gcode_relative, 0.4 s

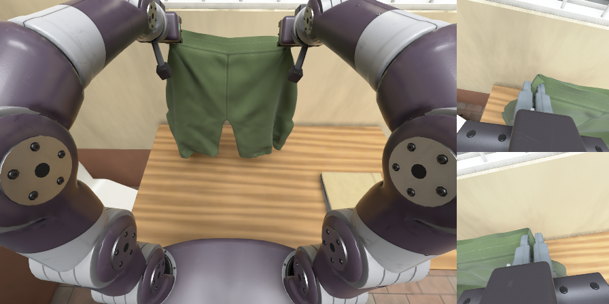R 559 -151 1370, 84 0 -54, 1 -100 0, 9. L 557 157 1377, 85 1 -53, 1 -100 -1, 8. Base. Camera 16 1 1605, 60 1 -80, 1 -100 0

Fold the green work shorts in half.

T1 G91 G1 X0.0 Y0.0 Z0.0 A0.0 B0.0 C0.0 S5.4
T2 G91 G1 X0.0 Y0.0 Z0.0 A0.0 B0.0 C0.0 S4.7
